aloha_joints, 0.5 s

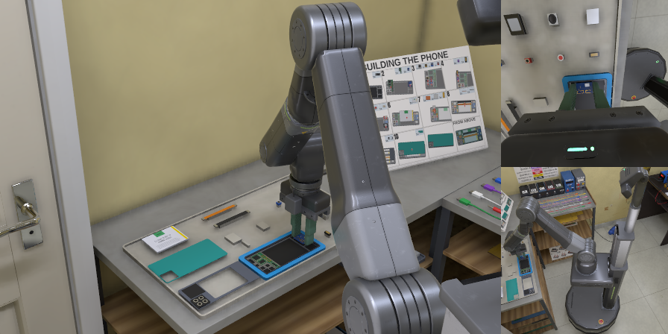R joints 1 50 89 0 42 -113, 559 -75 25, 0 0 -100, -93 -37 0, 30. Torso joints 503. Base. Camera -556 429 866, 83 -28 -48, -32 -95 1
[0.020, 0.866, 1.545, -0.004, 0.729, -1.969, 0.28, 0.503, 0.000, 0.000, 0.000]

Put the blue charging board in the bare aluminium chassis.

[0.020, 0.872, 1.545, -0.004, 0.723, -1.969, 0.32, 0.503, 0.000, 0.000, 0.000]
